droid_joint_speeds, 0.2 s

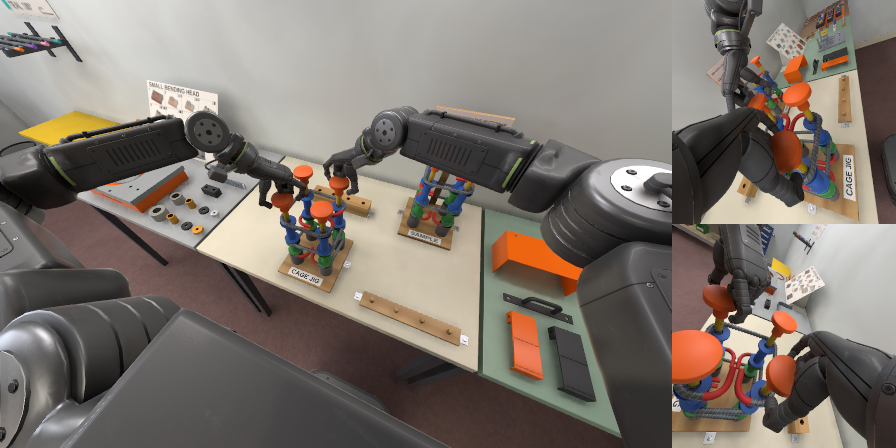R joints 96 -1 -99 68 109 -47 0, 506 189 275, -15 8 -99, 39 92 2, 38, tips 14 5 95, 13 73 96, 5 37 54, -9 35 50, -18 34 45. L joints 121 87 -122 119 115 -55 -24, 406 283 271, -10 -13 -99, -64 77 -4, 37, tips 13 -6 96, 13 -72 94, 6 -38 52, -8 -35 48, -18 -34 44. Torso joints 797. Base. Camera 116 28 643, 58 25 -77, 40 -92 0

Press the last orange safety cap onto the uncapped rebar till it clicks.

[0.00, 0.00, 0.00, 0.00, 0.00, 0.00, 0.00, 0.53, -0.006, 0.012, -0.004, 0.000, 0.000, 0.000, 0.000, 0.010, 0.020, 0.000, -0.005, 0.008, 0.004, -0.009, 0.008, 0.00, 0.00, 0.00, 0.00, 0.00, 0.00, 0.00, 0.55, 0.000, 0.000, 0.000, 0.000, 0.000, 0.000, 0.000, 0.000, 0.000, 0.000, 0.000, 0.000, 0.000, 0.000, 0.000, 0.000, 0.000, 0.000, 0.00]
